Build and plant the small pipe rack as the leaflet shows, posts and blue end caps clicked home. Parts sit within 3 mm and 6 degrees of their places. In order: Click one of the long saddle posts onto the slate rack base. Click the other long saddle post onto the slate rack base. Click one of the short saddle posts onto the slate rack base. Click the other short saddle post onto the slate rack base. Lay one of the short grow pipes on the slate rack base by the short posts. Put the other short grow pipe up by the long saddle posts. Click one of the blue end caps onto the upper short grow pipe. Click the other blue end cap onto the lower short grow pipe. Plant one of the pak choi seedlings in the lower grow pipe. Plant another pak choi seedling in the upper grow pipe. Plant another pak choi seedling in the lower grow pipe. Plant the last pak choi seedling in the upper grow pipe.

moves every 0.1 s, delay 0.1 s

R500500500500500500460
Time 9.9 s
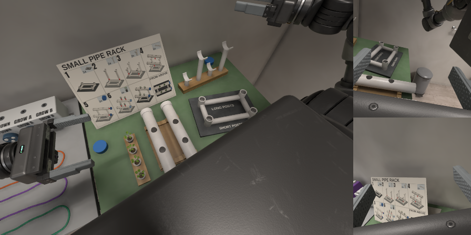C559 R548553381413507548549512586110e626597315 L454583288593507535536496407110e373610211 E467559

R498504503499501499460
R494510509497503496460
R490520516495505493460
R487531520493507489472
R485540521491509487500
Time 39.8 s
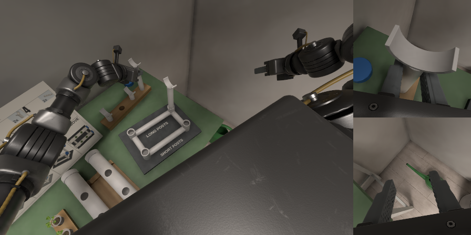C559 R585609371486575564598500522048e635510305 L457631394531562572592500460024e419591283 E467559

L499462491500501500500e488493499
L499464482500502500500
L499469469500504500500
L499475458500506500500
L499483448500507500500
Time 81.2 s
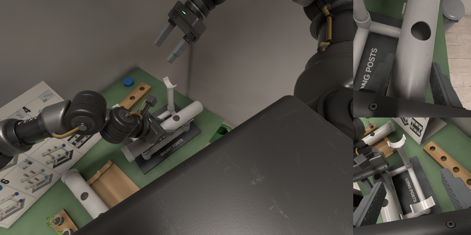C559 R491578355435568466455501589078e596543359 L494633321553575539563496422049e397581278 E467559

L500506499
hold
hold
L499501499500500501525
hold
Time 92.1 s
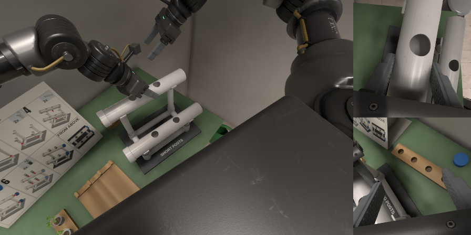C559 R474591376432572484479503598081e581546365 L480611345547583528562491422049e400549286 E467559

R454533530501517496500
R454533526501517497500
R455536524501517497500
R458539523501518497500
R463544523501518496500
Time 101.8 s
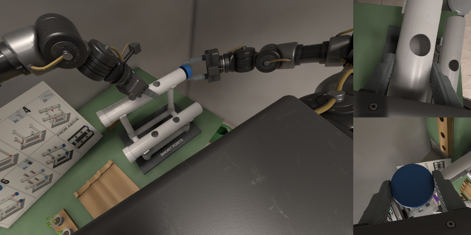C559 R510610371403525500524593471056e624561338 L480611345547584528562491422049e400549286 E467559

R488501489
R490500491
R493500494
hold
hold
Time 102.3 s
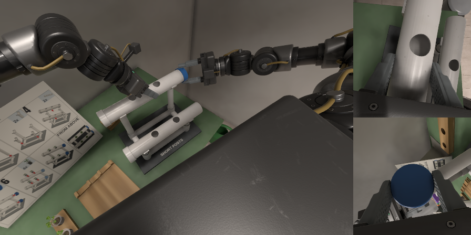C559 R505610367403524500523593471056e622562339 L480611345547584528562491422049e401549286 E467559

hold
R497500497 L504501502
R493500494 L507501505
R490500491 L511501507
R487500489 L514501510
R487501489 L515501510
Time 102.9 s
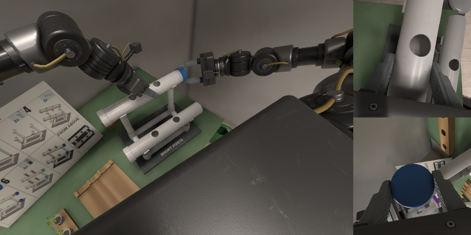C559 R505610367403525502523593471056e623562339 L480611346546585527563491422049e402548287 E467559

hold
L512501509
hold
hold
R492501493 L507500504
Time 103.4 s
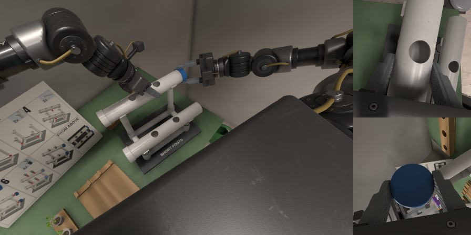C559 R504610366403525503523593472056e622563339 L481611346545586525562490423049e404548288 E467559

R495501496 L504500502
R499501499 L502500500e493503497
R502501501 L499500498e491503496
Le492501497
R502501502499500500500
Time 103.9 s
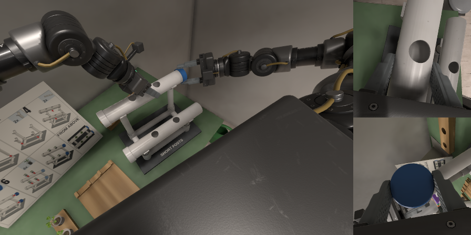C559 R504610366403524500523593472056e622563339 L481611346546584527563491423049e403548287 E467559

hold
hold
R501501501 L499501499
R500501500499500500524 L500501499501500500526
hold
hold
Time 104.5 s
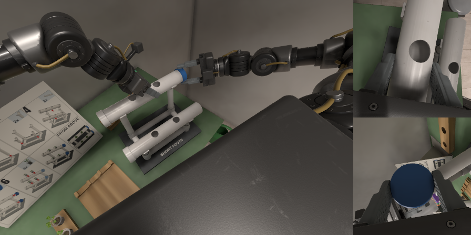C559 R504611366403524500523593471063e622563339 L481611346546584528562491422049e402548287 E467559

hold
hold
hold
hold
hold
R507500505 L499491500
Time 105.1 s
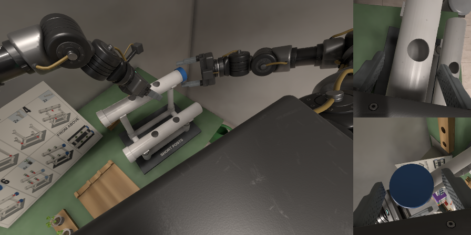C559 R504611366403524499523593471080e622563339 L481611346547584528563491422075e402548287 E467559

R514499511 L497481500
R518497514501500499500 L495469500
R517494513502500498500 L494465499
R514486511505500495500 L495467499
R511478508508501491500 L496476499
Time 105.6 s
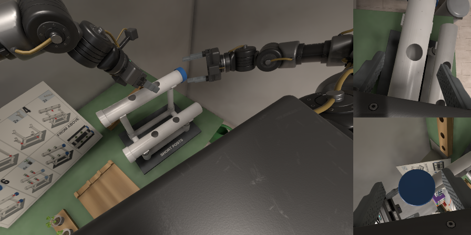C559 R511609371403526500525593472080e624560337 L479599346547584529563492423075e401541286 E467559

R507469506510501488500 L498487500
R505466504511500486500
R504464503512500486500
R504464503513500486500
R503465503512500486500
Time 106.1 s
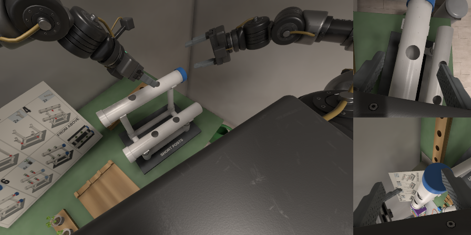C559 R514594374411545507544589489080e628552333 L479595346547584528563491422075e401537285 E467559

R502468502511500487500
R501475501508501490500
R501483501506501493500
R501491501
R500496500
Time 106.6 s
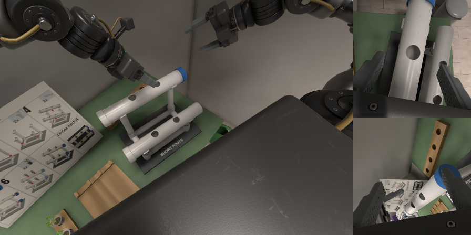C559 R515581375420558516559581502080e627550336 L479595346547584528563491422075e401537285 E467559

hold
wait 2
B500500502
B499500507
B499500515
B498500523
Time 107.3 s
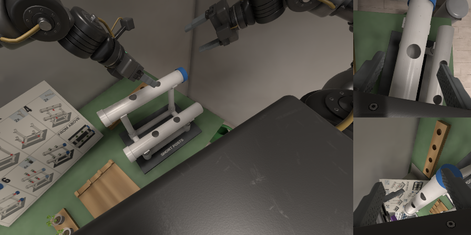C559 R515580375420558516559581502080e626549335 L479595346547584528563491422075e401537286 E467559

L498499499 B498500531
R498500500 B497500539
B497500546
L499500499 B496500553
R499500499 B495500559
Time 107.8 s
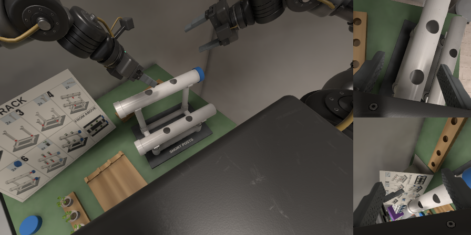C559 R515580375420558516559581502080e628549334 L479595346547584528563491422075e401537287 E467559

R499500499500499500500 L499500499 B495500566
B494500571
R498499499 B494500576
B494500579
B494500583
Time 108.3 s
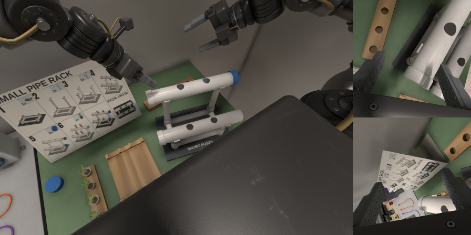C559 R515580375420558515559581502080e629550333 L478595345547584528563491422075e402537288 E467559

B493499585
L500500499500499500500 B493499589
L499499499 B493499589
B493499588
B493499589
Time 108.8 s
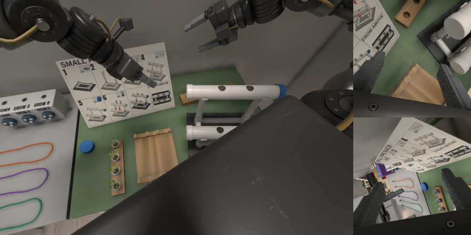C559 R515580375420558515559581502080e629550333 L478595346547584529563491423075e402537288 E467559

B493499588
B494499585
B494499583
B494499579
B494499576
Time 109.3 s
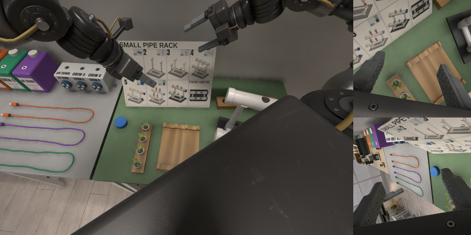C559 R515580375420558515559581502080e629550333 L478594346547584529563491423075e402537288 E467559

L501500499 B495500570
B495500566
R501500500 B495500559
B496500554
B497500546
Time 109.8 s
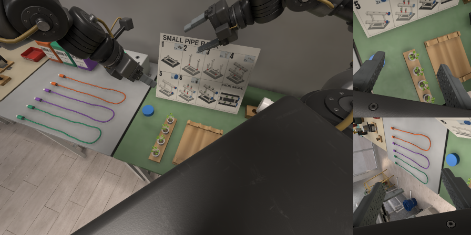C559 R515580375420558515559581502080e628550334 L478595346547584529563491423075e401537287 E467559

B497500539
R501500500 L501500501 B497500532
L501500500500501500500 B498500524
B499500515
R502500500 L502500500 B500500507
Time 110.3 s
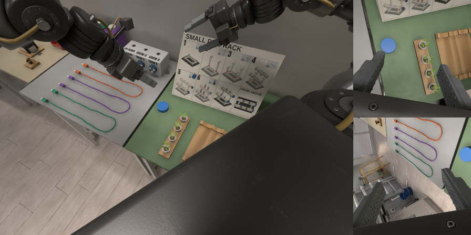C559 R515580375420558515559581502080e627550336 L479595346547584528563491422075e401537286 E467559

hold
R501500500500501500500
hold
hold
hold
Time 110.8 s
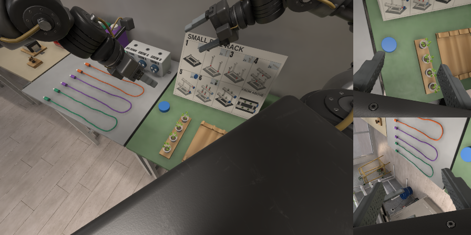C559 R515580375420558516559581502080e626549336 L479595346547584528562491422075e400537285 E467559

R497507498503498498500
R494515497506495496500
R489526496509492494500
R486533495512490492500
R484538494513489491500
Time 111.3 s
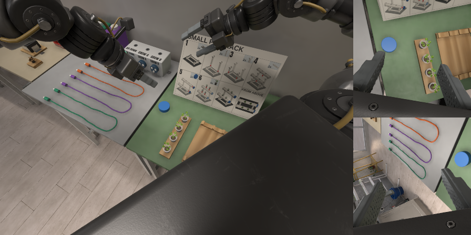C559 R512587374422561516563577514080e624551338 L479595346547584528563491422075e400537285 E467559

R484539494514488491500
R484539494514488491500
R485539494514488490500
R485540494515489490500
R484539494515489491500
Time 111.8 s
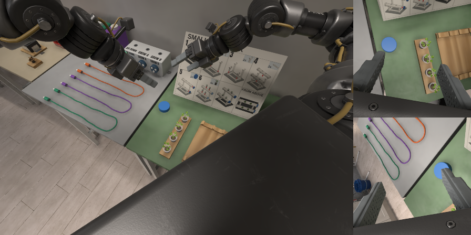C559 R505607371430569516568559544080e615558346 L479595346547584528563491422075e401537285 E467559

R484540494515488490500
R484538495514488490500
R484539495514488490500e475519513
R485539494514488491500e476519510
R485538494515488491500e475519509
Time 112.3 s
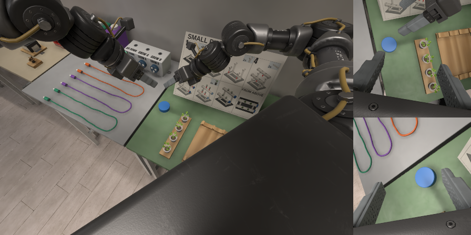C559 R497627368438576520564534569080e603568353 L479595346547584528563491422075e401537285 E467559

R485538494515488491500e474522507
R485537495514489491500e475525505
R485535496513490491500e475526503
R488528496510492493500e481520502
R492520497508494495500
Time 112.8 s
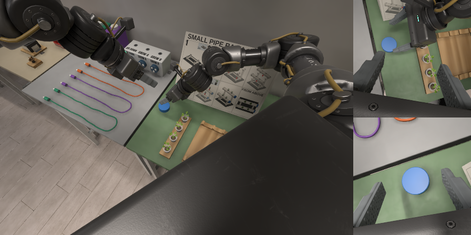C559 R489645366445579528552506586080e591579356 L479595346547584528563491422075e401537285 E467559

R497510499
R499503499
R500500500500500500500
hold
hold
R498509500
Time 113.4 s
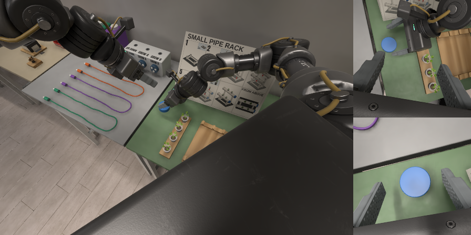C559 R488649365446579530548500588080e587583356 L479594346547584528562491422075e401537285 E467559

R496519501
R495529502
R494531503
R496527502500499500500
R497519502
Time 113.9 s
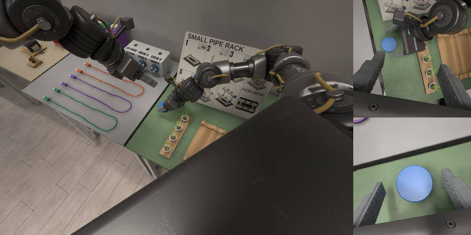C559 R486659366447579529548500588080e586589354 L479594346547584528563491422075e401537285 E467559

R498509501
R499503500
hold
hold
R500500500500500500460
R500500500500500500460
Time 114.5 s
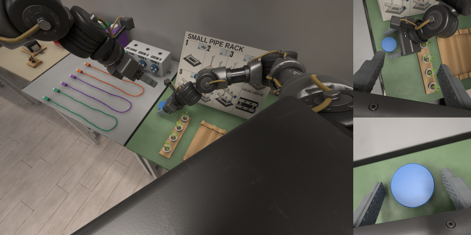C559 R485664367446579529547500588080e585591353 L479594346547584528562491422075e401537285 E467559

R500499500500500500460
R500499499500500500460
R500499500500500500460
R500500500500500500490
R500500500500500500490
R500500499500500500490
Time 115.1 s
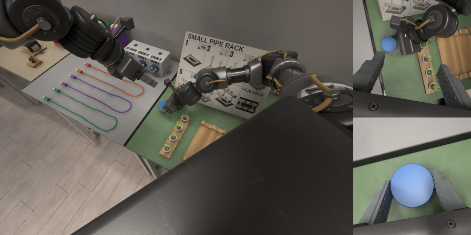C559 R485664367446579529547500588056e585591353 L479594346547584528562491422075e401537285 E467559

hold
hold
R500500500
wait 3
R500489500 L499489499500499500500
R500477500 L498476499501498500500
R501463499 L498460499501497500500
R501455498 L498452498501496500500
R501448498 L497456498501496500500
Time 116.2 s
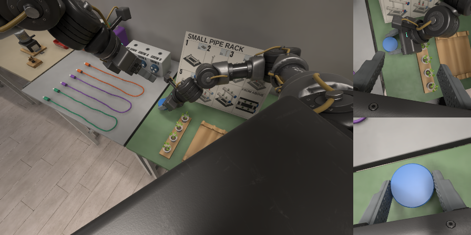C559 R485656366446579529547500588056e586587355 L478586345546583530564492424075e400532284 E467559

R502445498e496465514 L498468498
R502442498e494460515 L498483499
R501440497
R501438497
R502437497
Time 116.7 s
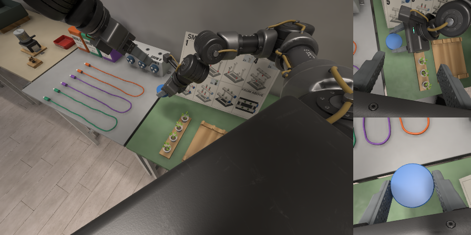C559 R486629365446579529547500588056e584571361 L477573345545583532567492426075e401523282 E467559

R503438496e492450508
R502437496e494440506
R502439497e498433500
R501444497e500440496
R501454497e502453494
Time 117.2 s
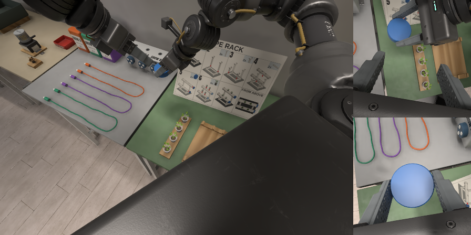C559 R487599364446579529547500588056e581545365 L477573345545583532567492426075e401523282 E467559

R501467498500500500500e502466494
R501483499
hold
hold
hold
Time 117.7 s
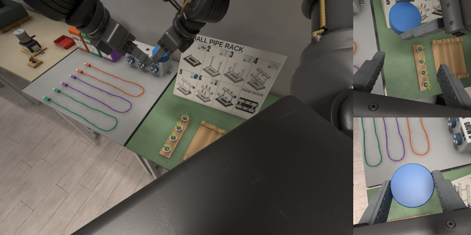C559 R488584363446579529547500588056e582530362 L477573345545583532567492426075e401523282 E467559

hold
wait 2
R499500499
hold
hold
L500499499
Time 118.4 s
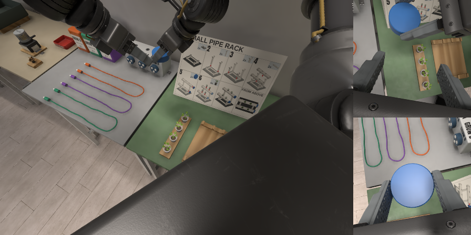C559 R488585363446579529547500588056e582530362 L477573345545583532567492426075e401523282 E467559

L500499499
hold
B498500498
B493500490
B485500478
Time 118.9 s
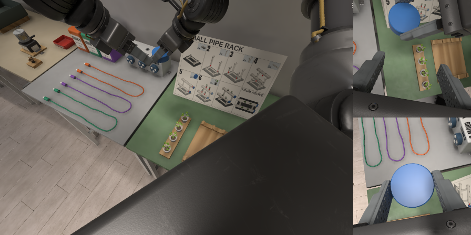C559 R488585363446579529547500588056e582530363 L478573345545583532567492426075e401523281 E467559

R503498498 B476501465
L505498497 B467501454
R506497497 L506498497 B460502445
B454503437
R501499498 B450503428
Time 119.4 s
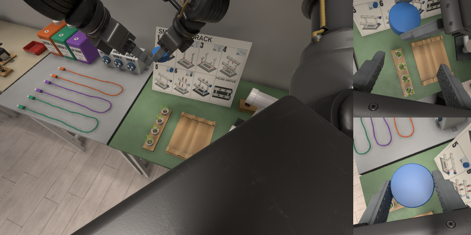C559 R488585363446579529547500588056e577530366 L478573345545583532567492426075e398523281 E467559

B446504425
R500499498500501500500 L500499498 B443504421
B440505418
R501499498 L501499498 B440505417
B442505419
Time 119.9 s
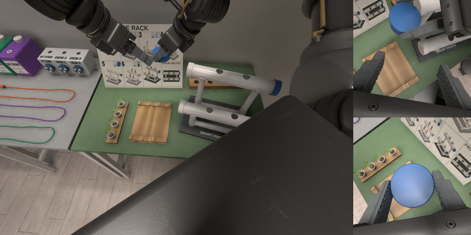C559 R488585363446579529548500588056e576530366 L478573345545583532567492426075e398523280 E467559

B443504423
B446504428
B452503434
B457503440
R498500500 L498500500 B465502451
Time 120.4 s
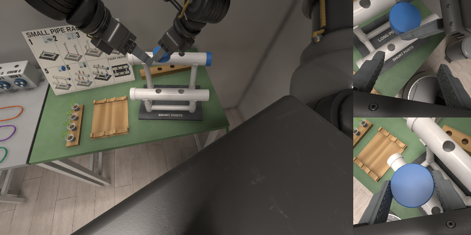C559 R488584363446579529548500588056e578530366 L478573345545583532567493426075e398523282 E467559

R497501501 B472502462
B479501473
R495501501 L495501501 B488501484
R495500501500499499500 B496501491
B500501483
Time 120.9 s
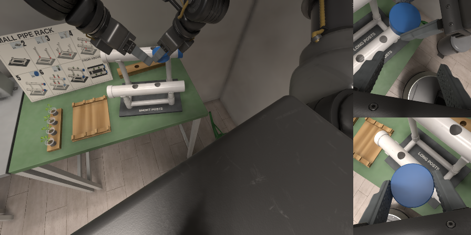C559 R488584363446579529548500588056e581530363 L477573345545583532567493426075e400523282 E467559

R499501502 B501501465
B500501446
L507499500 B500501437
R506499500 B500501437
R502499499 B500501444
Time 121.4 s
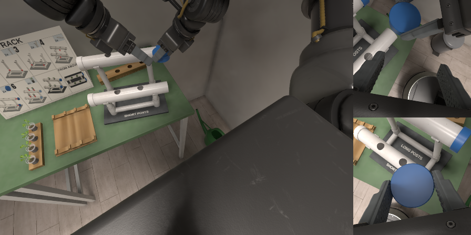C559 R488585363446579529547500588056e578530364 L478573345545583532567492426075e399523279 E467559

L496500499 B500501458
B500501478
R496500499
R496500499 L497500499
hold
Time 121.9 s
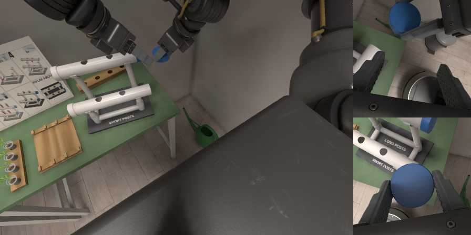C559 R488585363446579529547500588056e582530362 L478573345545583532567492426075e401523282 E467559

hold
hold
B500500500
E512500
E539500
